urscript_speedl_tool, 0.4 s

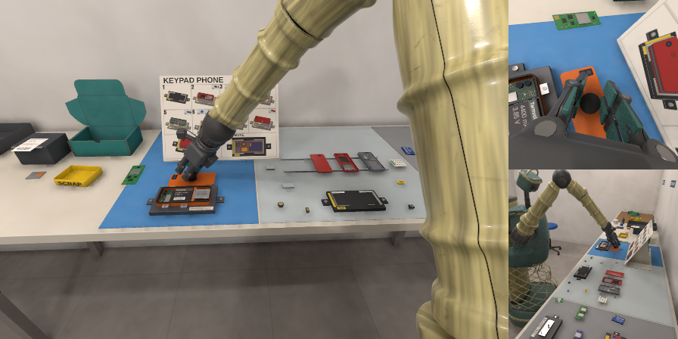R -210 431 643, -53 79 32, 51 0 86, 32. Base. Camera 470, 0 56 83, 100 0 0

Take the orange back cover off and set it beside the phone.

speedl(in_tool([0.000, 0.001, 0.005, 0.00, 0.00, 0.00]), a=5)
rq_move(150)
set_base([0.000, 0.000, 0.000])
